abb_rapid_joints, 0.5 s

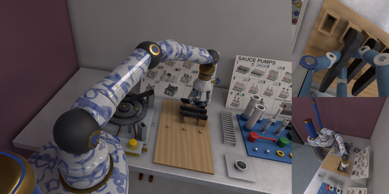R joints 16 73 -51 52 51 73 124, 571 -365 88, 1 0 -100, -100 -1 -1, 21, tips 0 -7 146, 19 15 147, -20 15 147. Torso joints 572. Base. Camera -219 -205 701, 77 11 -62, 19 -98 6
MoveAbsJ [16.0,72.6,-51.3,52.0,51.3,72.9,123.7], vmax, fine, tool0;
g_MoveTo 21.3;
Set_thumb [0.0,-6.9,146.1];
Set_index [19.4,14.7,147.1];
Set_middle [-19.7,15.2,146.7];
Set_torso [571.6];
Set_base [0.0,0.0,0.0];

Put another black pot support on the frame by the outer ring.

MoveAbsJ [15.4,66.9,-52.6,51.3,48.4,78.4,124.7], vmax, fine, tool0;
g_MoveTo 6.2;
Set_thumb [0.0,13.8,133.3];
Set_index [15.5,-3.4,141.6];
Set_middle [-19.7,-1.1,142.7];
Set_base [0.1,0.0,0.0];
